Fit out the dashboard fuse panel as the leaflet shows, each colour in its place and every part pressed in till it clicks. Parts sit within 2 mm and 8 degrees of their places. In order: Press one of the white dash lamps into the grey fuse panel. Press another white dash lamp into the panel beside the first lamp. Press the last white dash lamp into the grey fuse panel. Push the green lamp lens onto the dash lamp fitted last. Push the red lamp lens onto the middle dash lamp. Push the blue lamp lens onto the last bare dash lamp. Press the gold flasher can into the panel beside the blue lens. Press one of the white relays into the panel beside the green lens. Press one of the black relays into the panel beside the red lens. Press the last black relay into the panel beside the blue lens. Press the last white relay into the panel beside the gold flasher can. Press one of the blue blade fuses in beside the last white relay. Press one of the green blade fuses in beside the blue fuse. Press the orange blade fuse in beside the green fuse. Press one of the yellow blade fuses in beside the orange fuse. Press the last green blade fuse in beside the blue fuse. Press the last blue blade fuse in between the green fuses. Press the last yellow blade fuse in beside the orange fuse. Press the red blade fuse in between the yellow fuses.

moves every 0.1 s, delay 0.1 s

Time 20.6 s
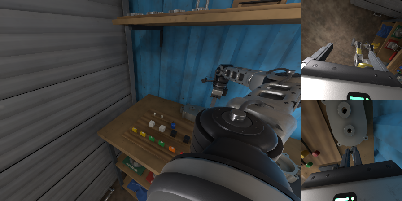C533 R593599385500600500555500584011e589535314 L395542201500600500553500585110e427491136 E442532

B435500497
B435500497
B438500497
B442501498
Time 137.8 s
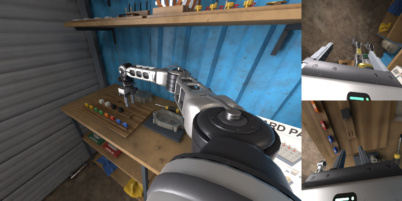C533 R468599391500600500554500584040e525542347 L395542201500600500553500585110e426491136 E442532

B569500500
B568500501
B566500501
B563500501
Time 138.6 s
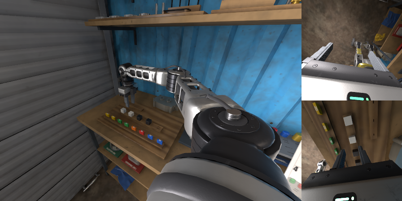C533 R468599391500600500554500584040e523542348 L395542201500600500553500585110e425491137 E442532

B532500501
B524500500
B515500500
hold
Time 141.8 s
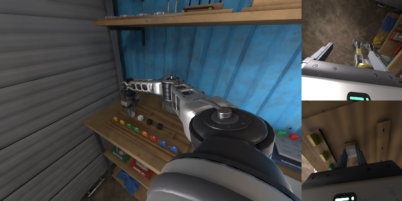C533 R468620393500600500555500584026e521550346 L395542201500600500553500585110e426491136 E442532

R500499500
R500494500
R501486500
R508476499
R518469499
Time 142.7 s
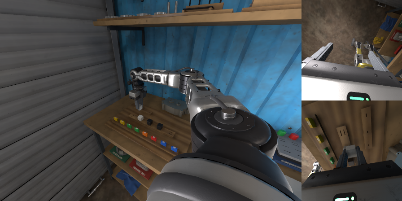C533 R487603391500600500555500584026e543542345 L395542201500600500553500585110e426491136 E442532

R553489496
R554491496
R554493496
R554495496
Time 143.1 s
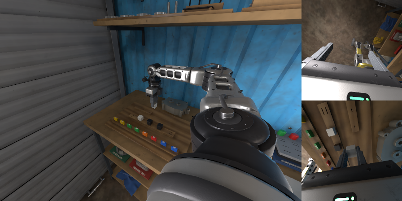C533 R508599389500600500554500584026e557538341 L395542201500600500553500585110e426491136 E442532

R554496496
R554497496e531493479
R554498496
R554498495
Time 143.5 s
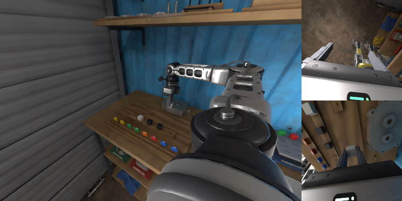C533 R534597387500600500555500584026e576533329 L395542201500600500553500585110e426491136 E442532

R555498495
R555499496
R554500497
R554501497e515499480
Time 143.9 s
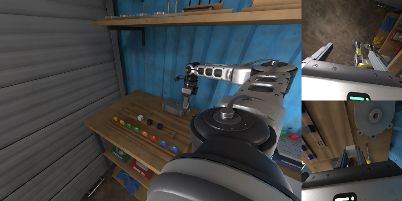C533 R558596385500600500554500584026e584530319 L395542201500600500553500585110e426491136 E442532

R554501496
R555501496
R555501496
R554502496
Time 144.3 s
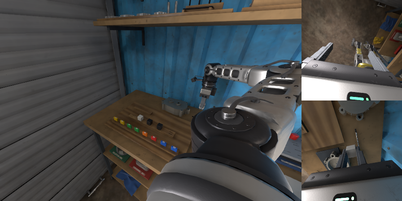C533 R582597383500600500554500584026e589529313 L395542201500600500553500585110e426491136 E442532

R554503496e504506494
R552503496
R542503497
R531502498
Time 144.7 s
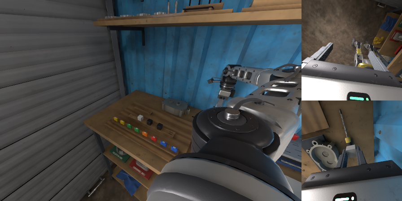C533 R604598381500600500555500584026e589532312 L395542201500600500553500585110e426491136 E442532

R521501499
R515500499
R508500499
hold
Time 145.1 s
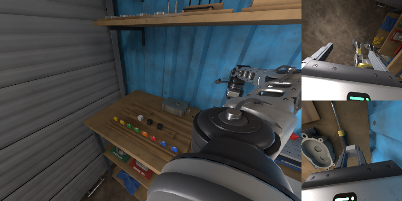C533 R611599381500600500555500584026e589533313 L395542201500600500553500585110e426491136 E442532

hold
B499500500
B491500500
B478500499
B463500498
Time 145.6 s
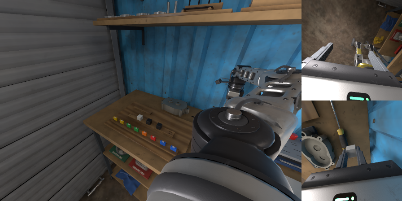C533 R611599381501600500555500584026e590533313 L395543201500600500553500585110e427491136 E442532

B451500497
B444500497
B443500497
B447500498
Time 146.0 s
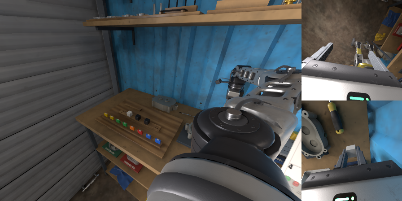C533 R611599381500600500555500584026e589533313 L395542201500600500553500585110e426491136 E442532

B455500498
B467500498
B483500499
hold
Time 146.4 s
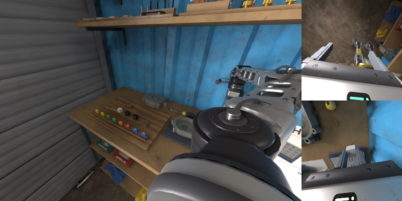C533 R611599381500600500555500584026e587533314 L395542201500600500553500585110e425491137 E442532

hold
hold
hold
hold
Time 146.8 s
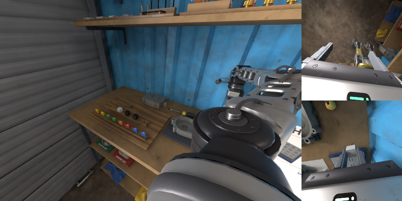C533 R611599381500600500555500584026e589533313 L395543201500600500553500585110e427491136 E442532

hold
hold
R504501497
R508502493
R515503487
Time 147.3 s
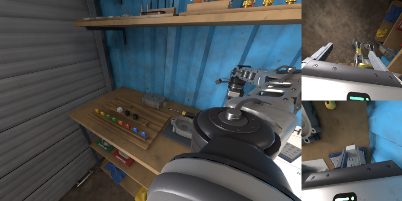C533 R612599380500600500554500584026e589533313 L395542201500600500553500585110e426491136 E442532

R520504482
R524506477
R525508473
R521510473
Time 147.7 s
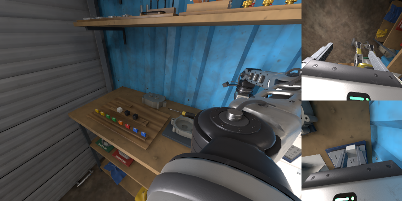C533 R621601371500600500555500584026e593533305 L395542201500600500553500585110e426491136 E442532

R516511476
R509512484
R504511493
R501508499
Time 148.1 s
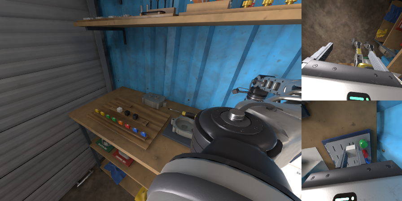C533 R627606363500600500555500584026e596535300 L395542201500600500553500585110e426491136 E442532

R500504500
hold
hold
hold
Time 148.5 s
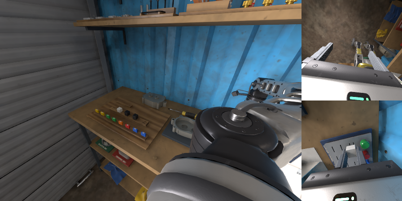C533 R627608363500600500554500584026e596536300 L395542201500600500553500585110e426491136 E442532

R500506500
R500512500
R500512501
R500509501
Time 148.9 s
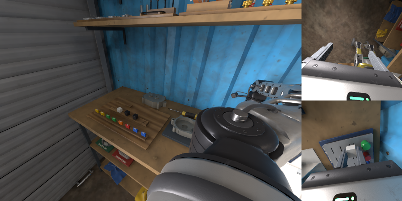C533 R627612363500600500555500584026e595538301 L395542201500600500553500585110e426491136 E442532

R500508500
R500510500
R500512500
R500513500
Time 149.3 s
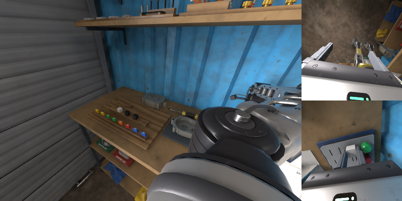C533 R627615363500600500555500584026e595539302 L395543201500600500553500585110e427491137 E442532

R500512500
hold
R500504500e501505498
R500500500
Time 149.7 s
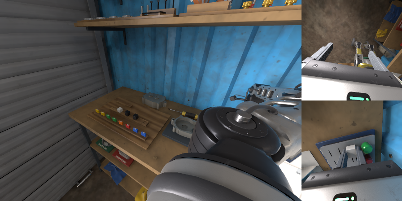C533 R627615363500600500555500584026e595540302 L395543201500600500553500585110e427491136 E442532

R500499500
hold
hold
R500499500500499500510
R500499500500499500507
